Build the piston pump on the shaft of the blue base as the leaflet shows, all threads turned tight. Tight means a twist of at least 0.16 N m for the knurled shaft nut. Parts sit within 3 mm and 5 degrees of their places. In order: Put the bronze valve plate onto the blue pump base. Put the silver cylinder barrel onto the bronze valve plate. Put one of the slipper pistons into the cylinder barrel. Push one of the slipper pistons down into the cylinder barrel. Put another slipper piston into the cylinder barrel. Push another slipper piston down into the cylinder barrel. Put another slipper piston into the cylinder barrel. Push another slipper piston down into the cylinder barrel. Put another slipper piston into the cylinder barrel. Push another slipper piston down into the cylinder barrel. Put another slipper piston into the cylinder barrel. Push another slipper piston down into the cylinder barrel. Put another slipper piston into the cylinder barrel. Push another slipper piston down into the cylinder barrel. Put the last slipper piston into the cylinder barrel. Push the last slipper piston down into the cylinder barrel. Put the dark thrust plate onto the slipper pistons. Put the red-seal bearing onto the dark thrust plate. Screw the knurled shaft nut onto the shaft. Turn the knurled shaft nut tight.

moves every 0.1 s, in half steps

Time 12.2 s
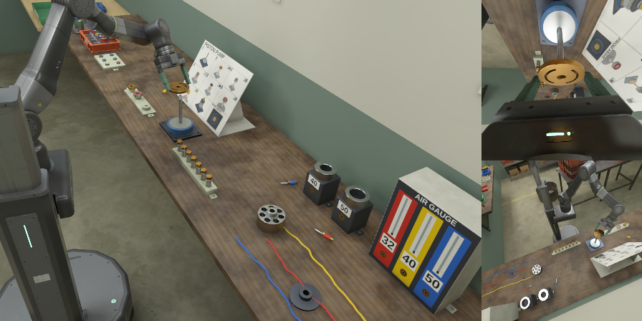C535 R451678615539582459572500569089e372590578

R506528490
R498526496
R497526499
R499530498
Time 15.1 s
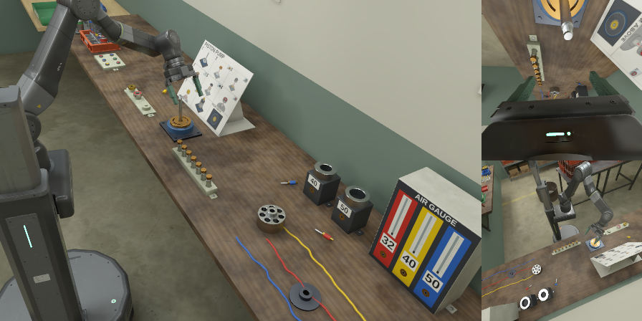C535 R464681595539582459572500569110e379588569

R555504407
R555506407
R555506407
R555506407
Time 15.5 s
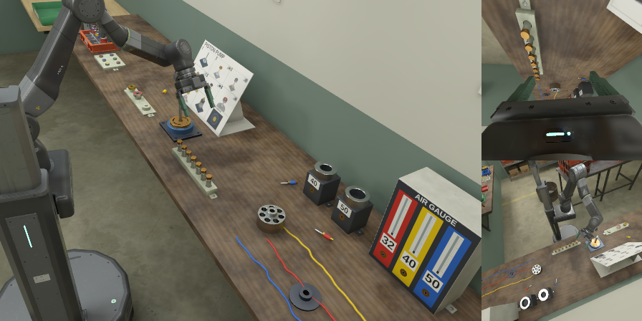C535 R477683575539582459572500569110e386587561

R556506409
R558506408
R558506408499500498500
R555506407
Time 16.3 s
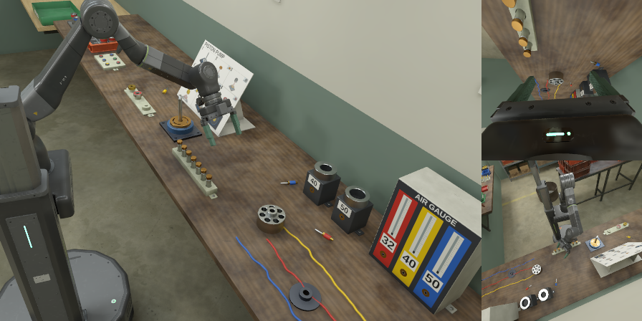C535 R503686536540582459572500569110e403592544

R554506410
R554506410
R554508410
R554512410
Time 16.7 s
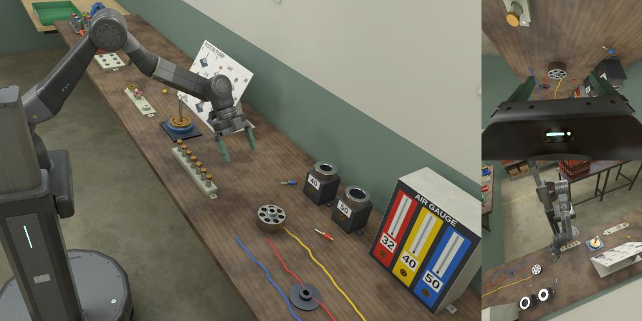C535 R514688519540582459572500569110e411598535

R555516412
R555518412
R553524412
R552530413
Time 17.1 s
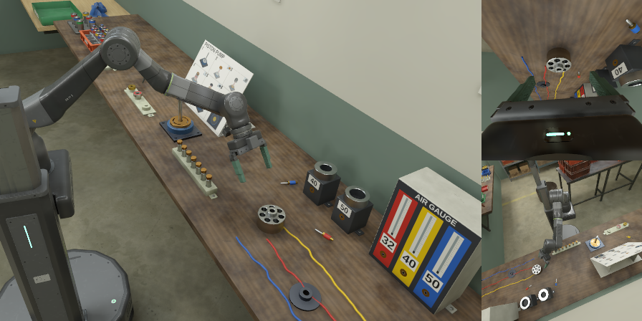C535 R529693497539582459572500569110e421608526

R550536419
R546540425
R536536441
R525528459
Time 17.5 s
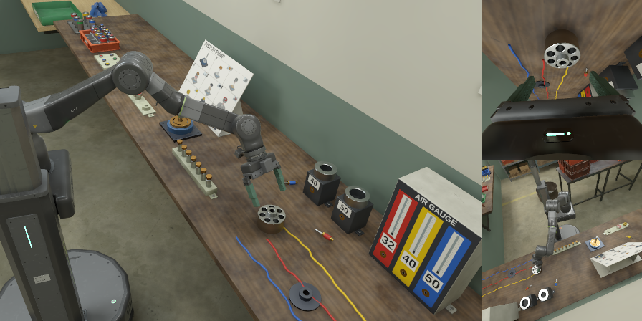C535 R539701481539582459572500569110e430622518

R511514481
hold
hold
hold
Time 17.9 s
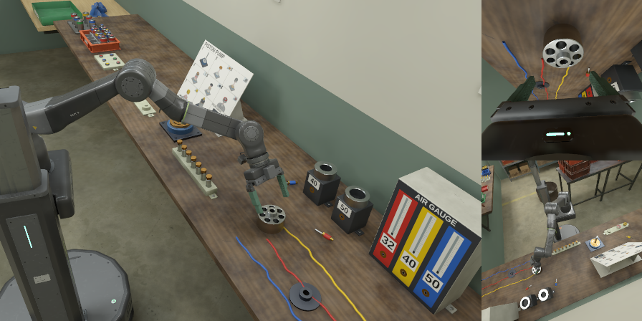C535 R541703478540582459572500569110e432625517

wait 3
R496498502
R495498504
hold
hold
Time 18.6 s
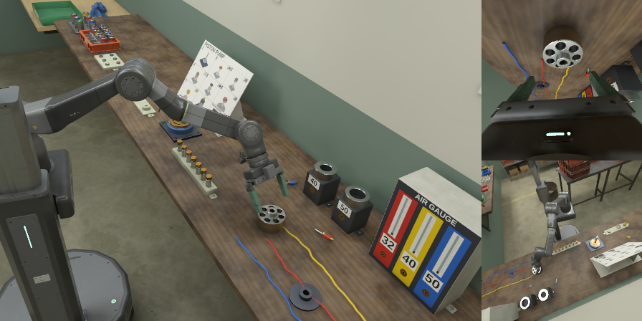C535 R541703479540582459572500569110e432625517

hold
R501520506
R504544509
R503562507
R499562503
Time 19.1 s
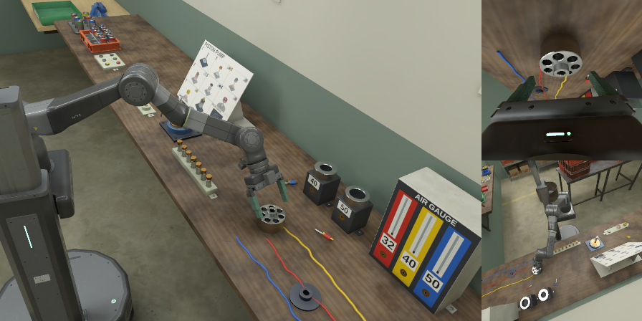C535 R542712480540582459572500569110e434630518

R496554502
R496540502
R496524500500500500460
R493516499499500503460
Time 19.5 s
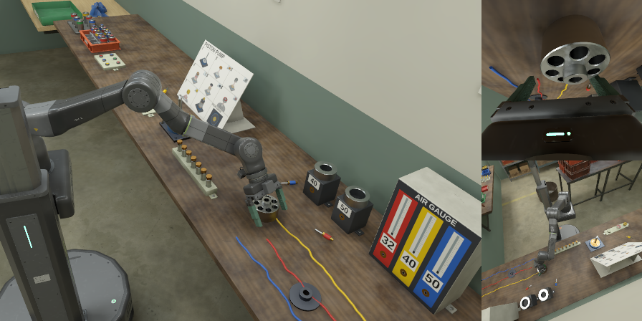C535 R542720480541582459572499569110e436634518

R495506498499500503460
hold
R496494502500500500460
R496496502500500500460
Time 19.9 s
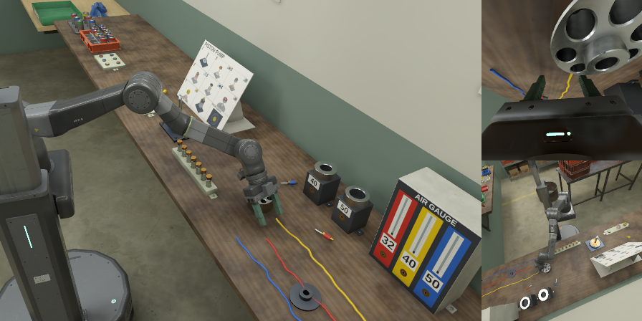C535 R542721480539582459572500569060e436635518

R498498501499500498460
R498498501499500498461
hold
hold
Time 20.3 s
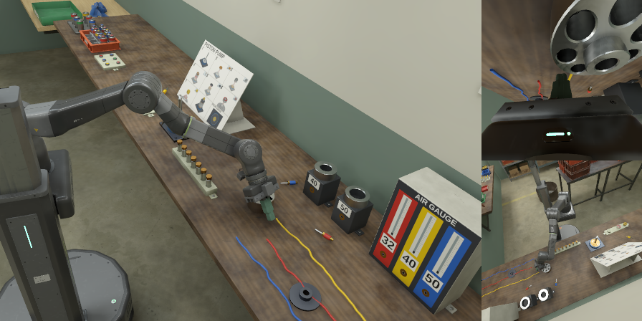C535 R542721480540582458572500569000e436635518

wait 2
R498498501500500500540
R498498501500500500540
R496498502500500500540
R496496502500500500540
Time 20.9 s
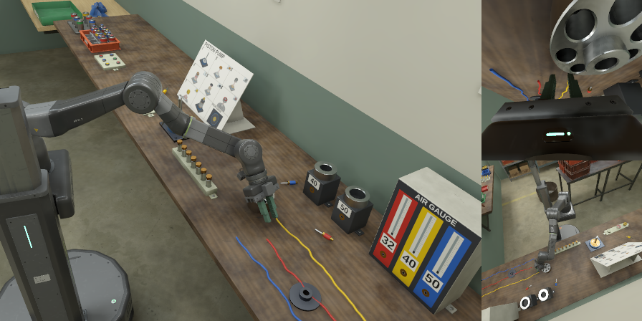C535 R542721480540582458572500569023e436635518

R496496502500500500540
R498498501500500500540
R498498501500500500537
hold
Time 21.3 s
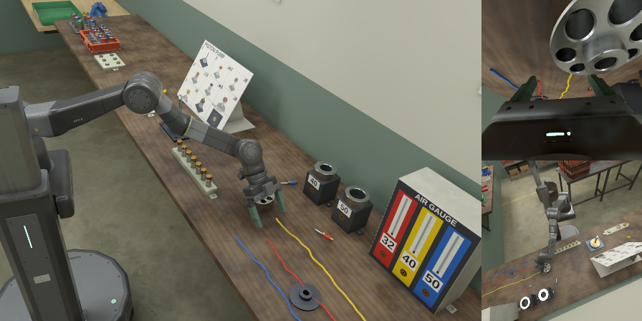C535 R542721480539582459572500569110e436635518

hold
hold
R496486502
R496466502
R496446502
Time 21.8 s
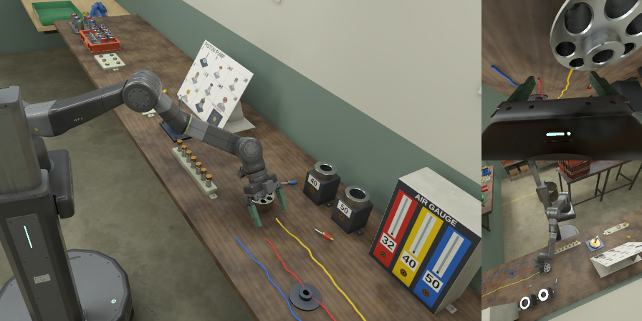C535 R542718480540582459572500569110e435633518

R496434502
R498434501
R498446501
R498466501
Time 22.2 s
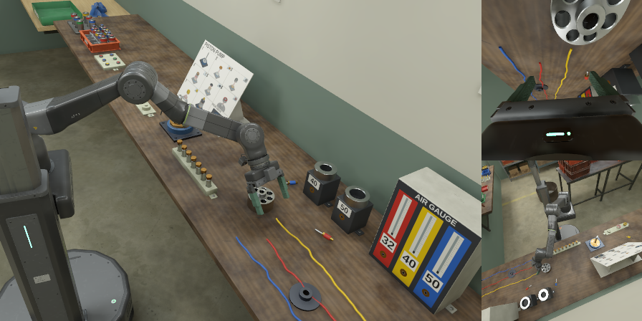C535 R542705480540582459572500569110e433627518

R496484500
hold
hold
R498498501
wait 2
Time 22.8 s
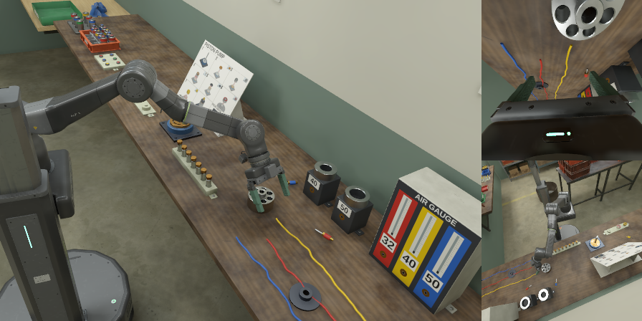C535 R542704480539582459572500569110e432626518

R489498528
R480498556
R473496582
R469498588
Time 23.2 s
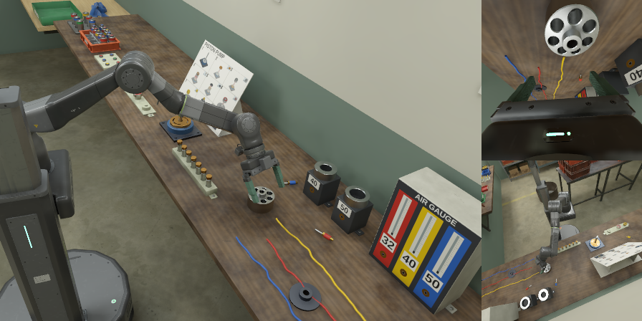C535 R538703492540582458572500569110e430622523

R473498577
R480498556
R487498528
hold
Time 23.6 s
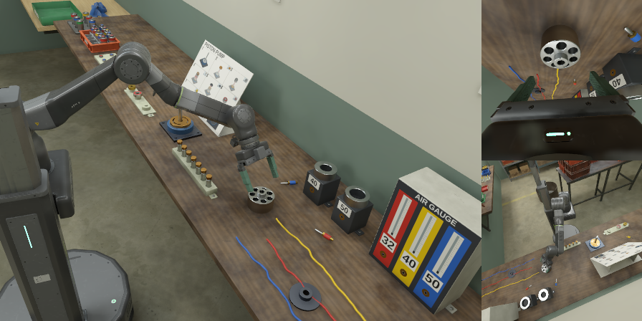C535 R534703502540582458572500569110e427618529

hold
R498498501
hold
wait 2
R498522501
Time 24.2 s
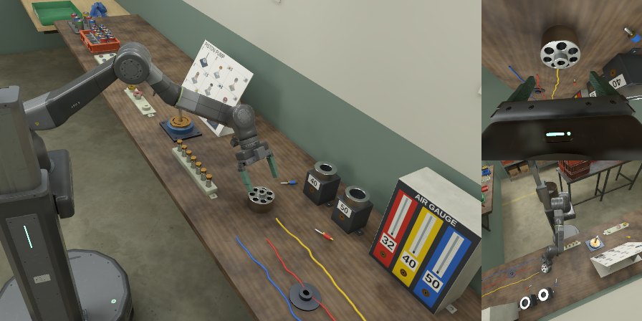C535 R534704502540582459572500569110e427618529

R498544501
R498558501
R498556501
R498554501
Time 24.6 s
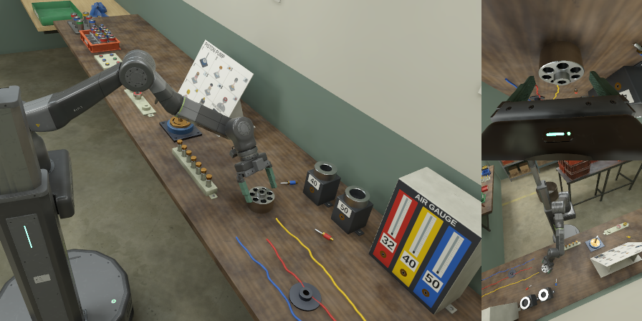C535 R535716502539582459572500569110e430624530

R498542501
R498524501
hold
hold
R498498501500500500460
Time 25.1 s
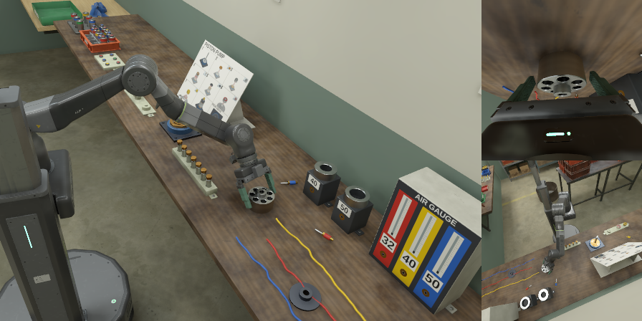C535 R535721502539582459572500569110e432627530

R498498501500500500460
R496498502500500500460
hold
R496498502499500498460
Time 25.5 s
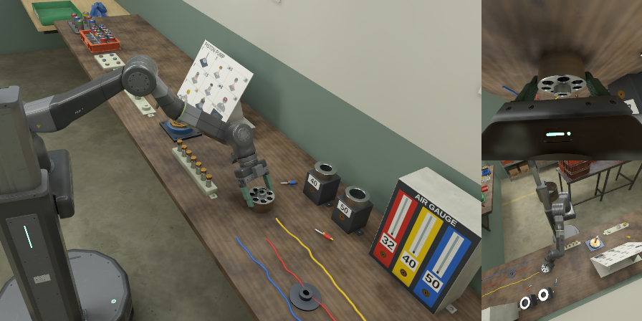C535 R535721502539582459572500569089e432627530

R499498503499500498490
R499498503500500500490
R499498503500500500490
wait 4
R495472507500498500500
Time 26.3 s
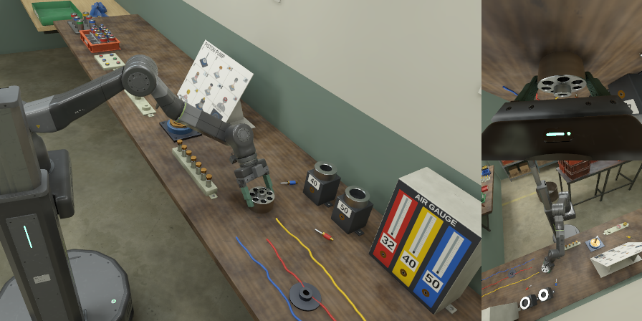C535 R535721502539582459572500569089e432627530

R489446514
R476418534499496498500
R460398555498494496500
R448408572498492496500
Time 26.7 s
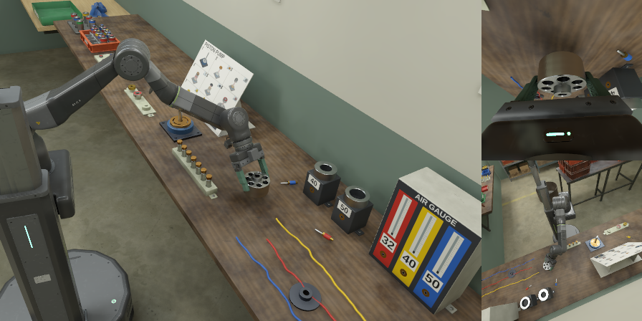C535 R528707510540582460570500571089e426616532

R446422577498492496500
R444438578499492498500
R445440580499492498500
R443440580499490498500
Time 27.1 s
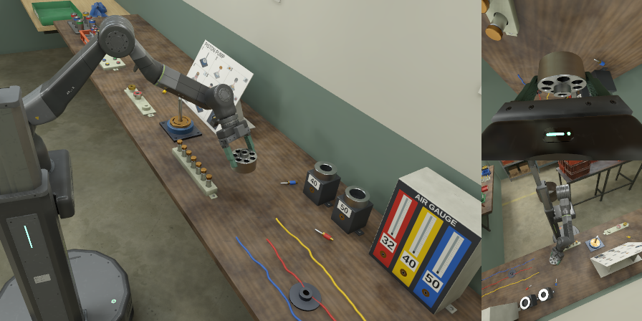C535 R517696527543582463565500576089e414602539

R443440580499490498500
R441440581499492498500
R441442581499492498500
R442442583499490498500
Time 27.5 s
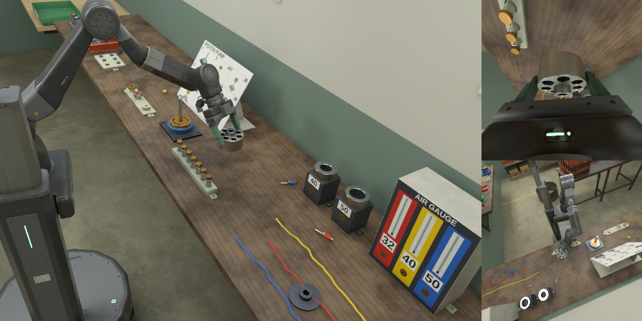C535 R504686543545582466560500580089e402592545

R441442581499490498500
R441442581499490498500
R443442580499492498500
R443442580499492498500
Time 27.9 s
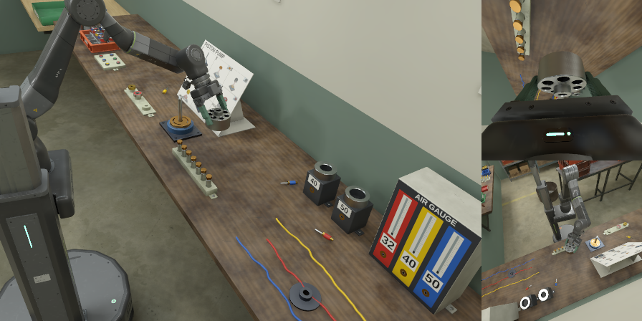C535 R494678558547582468555500583089e390584549

R442444583499490498500
R442444583501490497500
R441446581501492497500
R439452582498492496500
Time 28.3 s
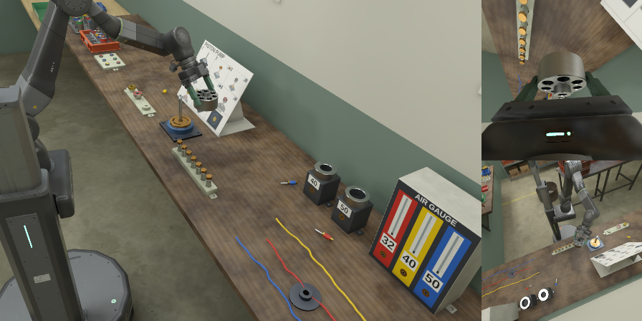C535 R480667577549582472549500587089e380579553

R439458585498492496500
R438468587499492498500
R438478587499492498500
R437494586499494498500
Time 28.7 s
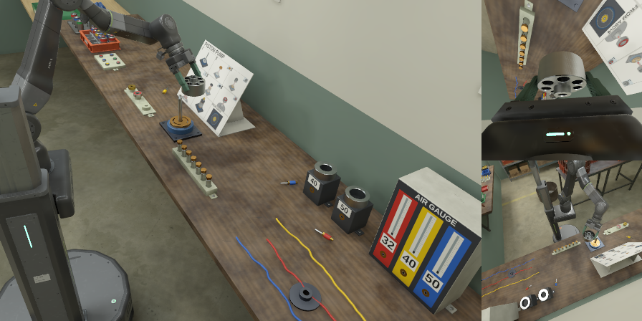C535 R466664595551582474544500590089e372578557

R439510585501494497500
R442526579
R449538569
R461536552
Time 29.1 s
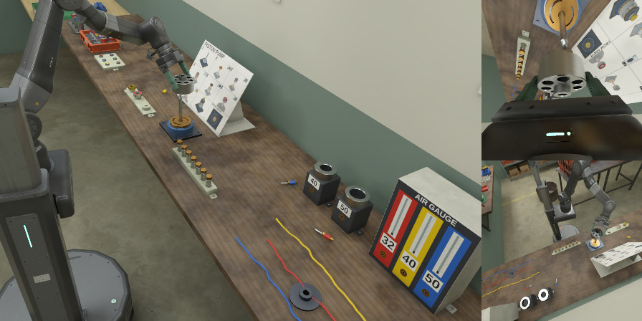C535 R455672611552582476543500591089e368580566

R473526535
R484508517
hold
hold
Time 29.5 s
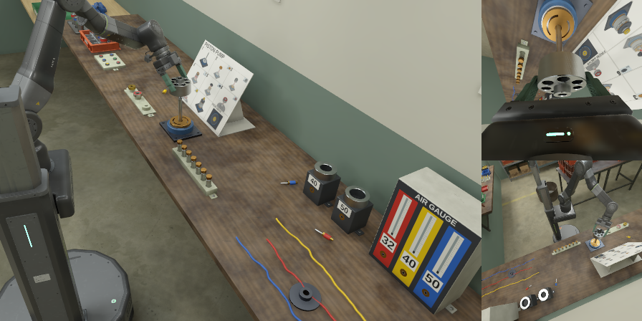C535 R452676615552582476543500590089e368582570

hold
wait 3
R496488497
R497488495
hold
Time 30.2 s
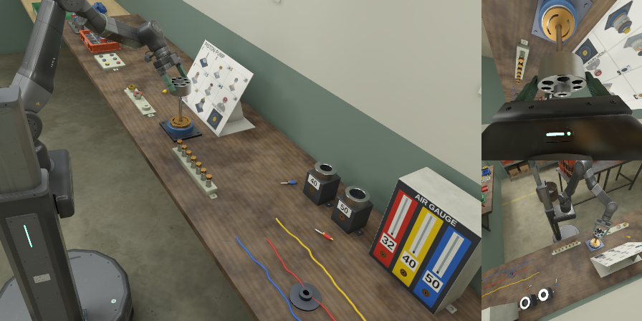C535 R452676614552582476543500591089e368582569

hold
hold
R496498497499500498500
R498508496
R496514497
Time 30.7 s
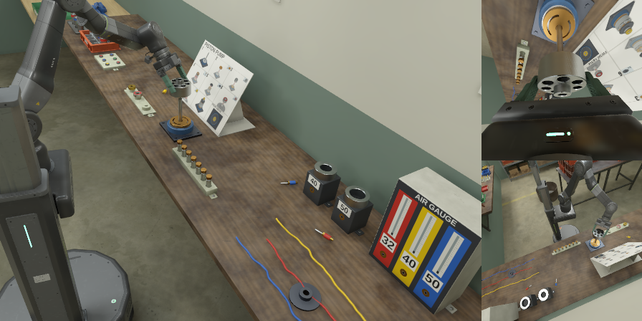C535 R453678614552582476542500591089e368583570

R496512497
R496516497
R497524499
R497538499
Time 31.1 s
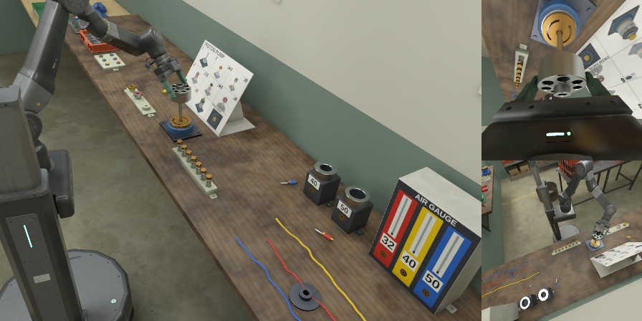C535 R453684614552582476542500591090e370585572

R496552497
R496566497
R496570497
R496562497
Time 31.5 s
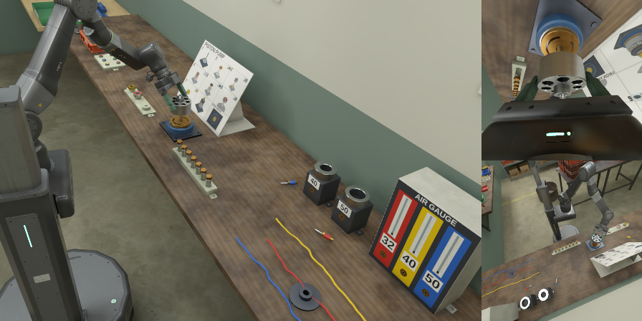C535 R453699614552582476542500591089e374591578

R496548497
R496530497
R498524496500500500521
R498510496
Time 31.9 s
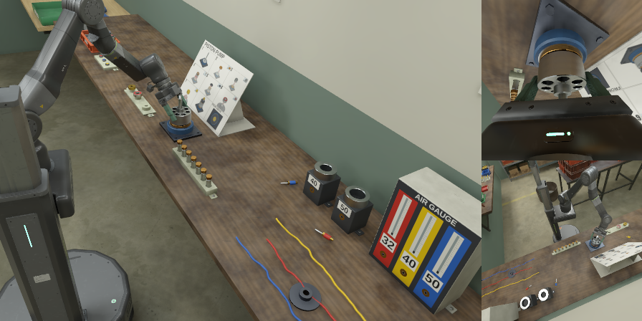C535 R453709614552582476542500591089e378596582

hold
hold
R496500497
hold
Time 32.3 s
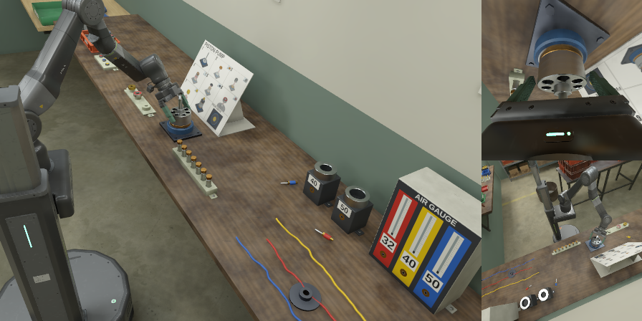C535 R453709614552582476543500591110e378596582

hold
hold
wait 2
R499472498
R499442498
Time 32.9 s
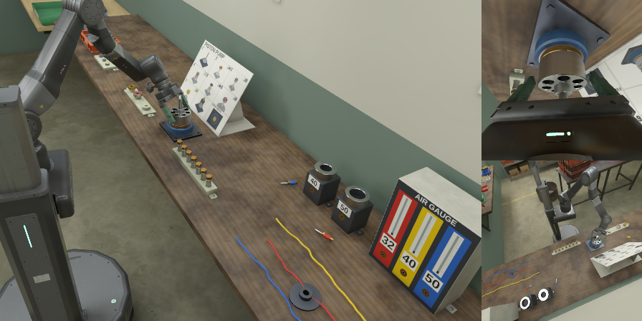C535 R453708614552582475543500591110e377595582

R499414498
R498402496
R498396492502502504500
R499404485503504507460
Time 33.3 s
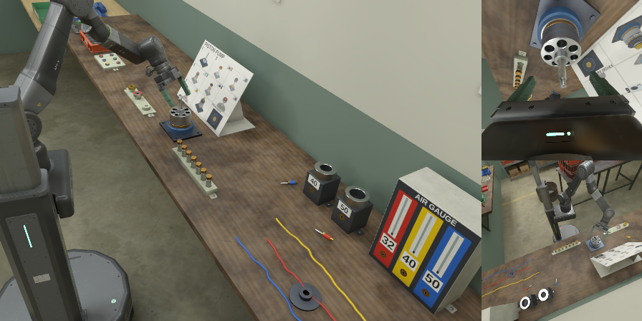C535 R453691613552582476543500591110e371586573

R501428469509510514460
R500456453513514523460
R500480445515516526500
R500498445516518528460
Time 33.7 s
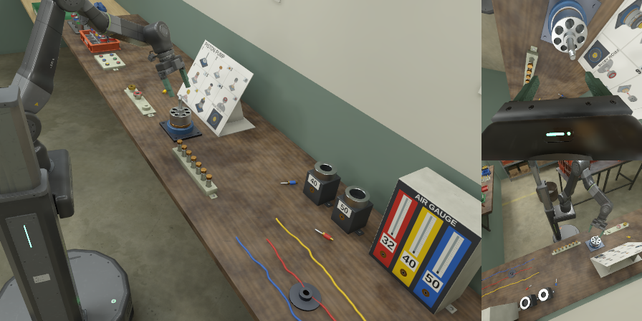C535 R453677606539590479549499587093e371580564

R499512443517518527460
R501516442518516524468
R501524437518516524500
R501534433518518524500
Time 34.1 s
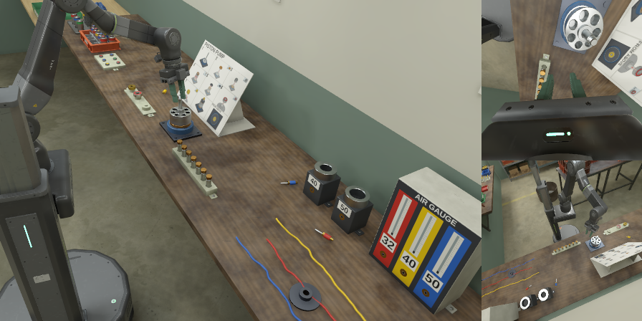C535 R454681592516598488561500579032e376579557

R505548427517516523500
R508558423515512517500
R507566426512508512500
R506568433507506505500
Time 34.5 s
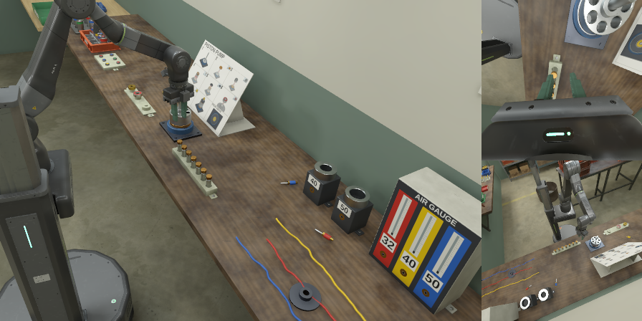C535 R456692578502600498568500573032e384581550

R504558449
R503542465
R500520482500500500500
hold
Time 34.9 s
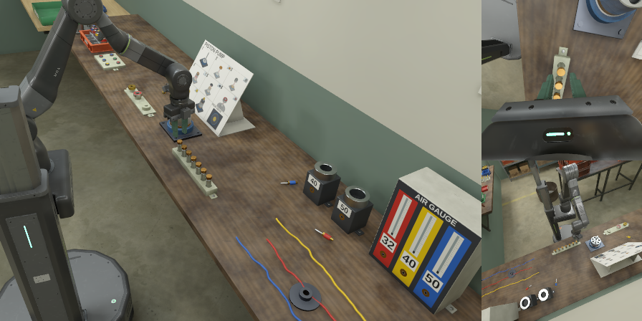C535 R457703568500600500570500572032e389584549

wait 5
R498500501
hold
R498500501
hold
hold
R497518499
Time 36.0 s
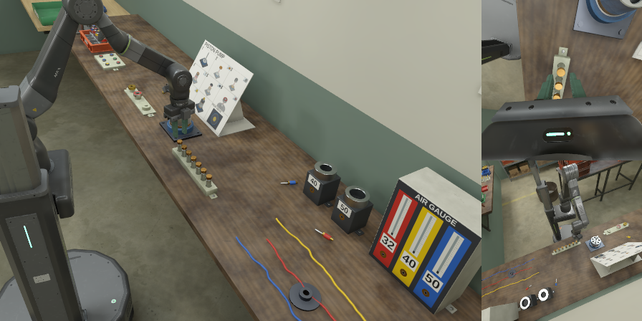C535 R457703568500600500570500572032e389584549

R497536499
R497542499
R496534497
R499518498
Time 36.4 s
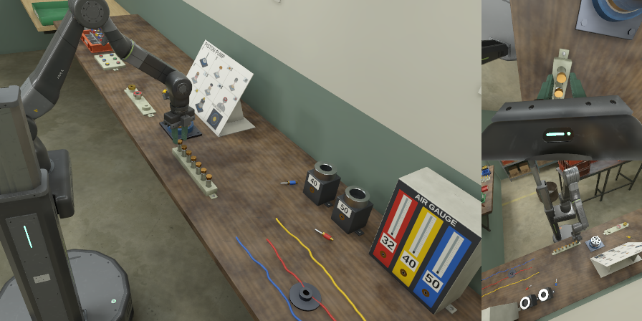C535 R457711568500600500570500572032e393587551

R499504498
hold
R497498499500500500468
R498500501
hold
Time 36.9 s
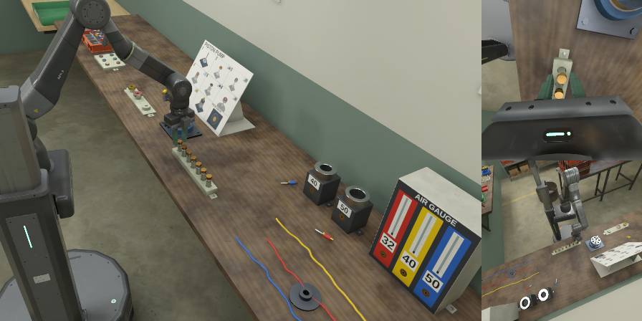C535 R457712568500600500570500572032e394587551

hold
hold
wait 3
R497470499
R495442504
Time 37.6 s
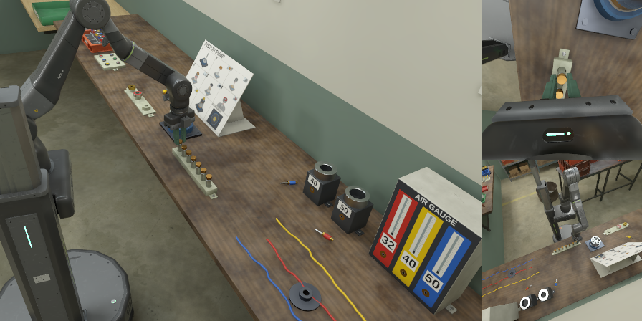C535 R457710568500600500570500572019e393586551

R488426521
R479428543
R468434568
R463442584
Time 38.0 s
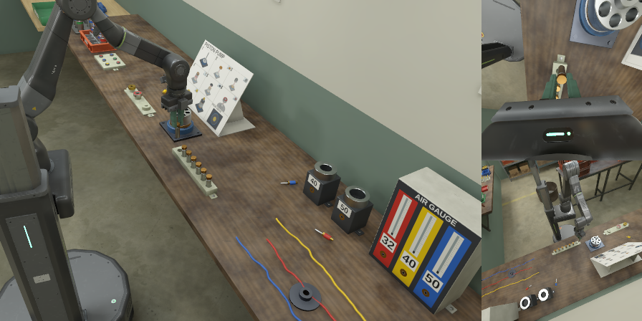C535 R453695577500600500570500572019e383581550

R458450593
R456456594
R459460595
R464462597
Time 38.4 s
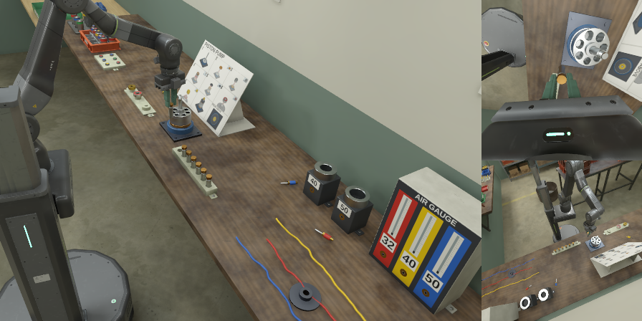C535 R444686597500600500570500572019e375579556

R472464600
R485468598
R511478583
R534490561
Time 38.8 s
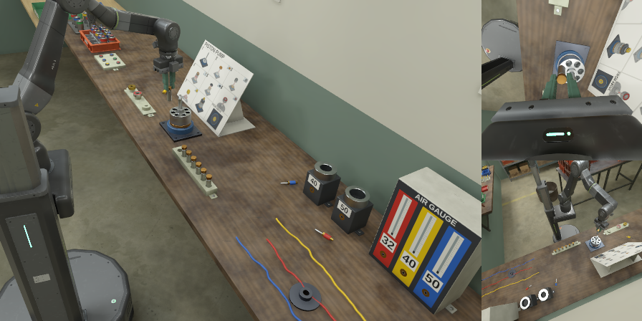C535 R441679617500600500570500572019e375583565

R548500535
R549506514
R529504501
hold
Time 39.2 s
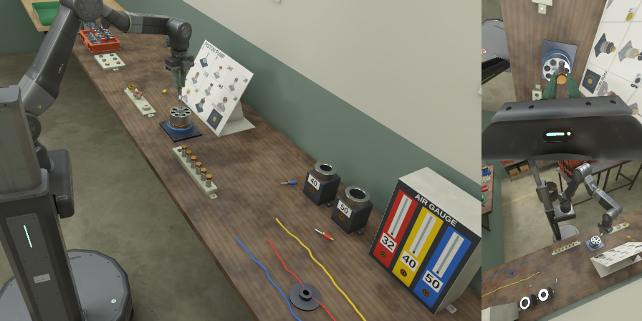C535 R451680623500600500570500572019e381589570

hold
hold
R499498498
hold
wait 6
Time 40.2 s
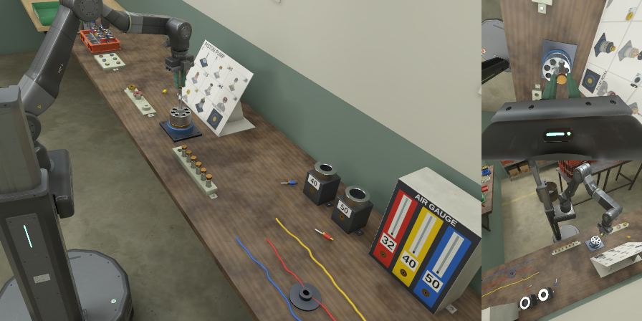C535 R450680622500600500570500572019e381589570

R498518496
R498538496
R499544498
R500538500
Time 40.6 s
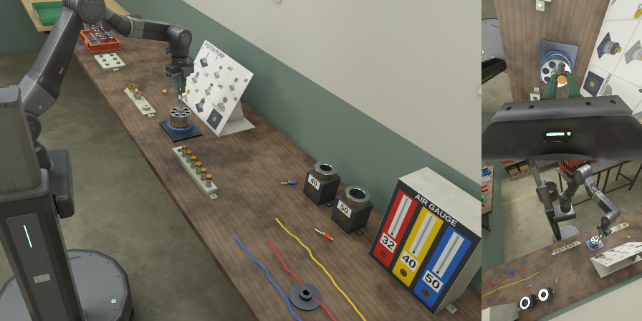C535 R450687622500600500570500572019e382590571

R497532499
R497526499
R499522498
R499522498500500500513
